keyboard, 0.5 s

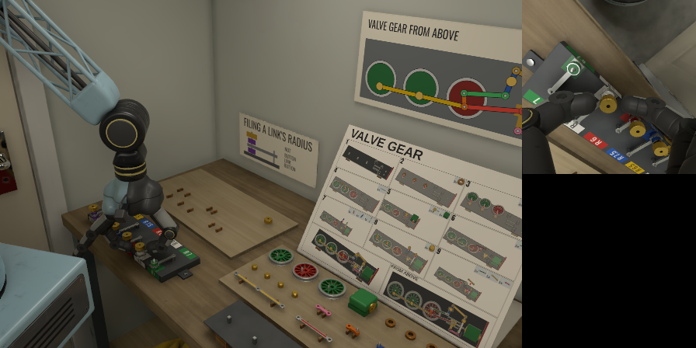R -247 577 817, 0 100 0, -100 0 6, 28, tips 0 -27 157, 30 118 162, 0 24 159, -30 119 162. Base. Camera 612, 1 44 90, 100 -1 0

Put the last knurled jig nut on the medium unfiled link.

> d3 r15 w1 x1 index 0 2 -1 middle 0 0 1 ring 0 2 -2
